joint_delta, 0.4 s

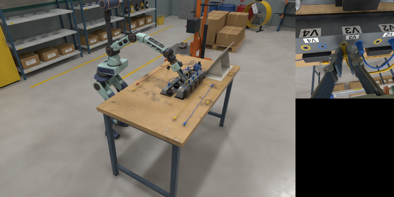R joints 16 53 6 57 9 37 -24, 819 -142 108, 57 3 -82, -8 100 -1, 13. Torso joints 280. Base. Camera 1184 -1739 944, -35 77 -53, 92 40 -2

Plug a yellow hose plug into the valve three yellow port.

R501513501498500492498487
